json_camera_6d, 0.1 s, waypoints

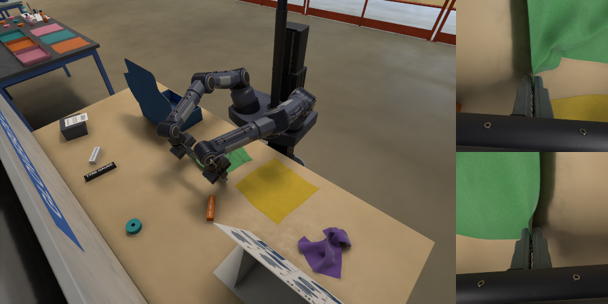R -167 17 1208, 32 46 83, -63 76 -18, 2. L -17 116 1094, 29 50 82, 66 -72 21, 2. Base. Camera 1675, -6 -71 -70
{"right": {"position": [-0.167, 0.017, 1.208], "rotation": [0.711, 0.459, -0.533, -0.626, 0.758, -0.183], "gripper": 0.002}, "left": {"position": [-0.017, 0.116, 1.094], "rotation": [-0.693, -0.480, 0.539, 0.662, -0.719, 0.211], "gripper": 0.002}, "base": [0.000, 0.000, 0.000]}

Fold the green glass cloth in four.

{"right": {"position": [-0.167, 0.016, 1.207], "rotation": [0.711, 0.459, -0.532, -0.626, 0.758, -0.183], "gripper": 0.005}, "left": {"position": [-0.017, 0.113, 1.090], "rotation": [-0.650, -0.518, 0.556, 0.735, -0.614, 0.288], "gripper": 0.000}, "base": [0.000, 0.001, 0.000]}
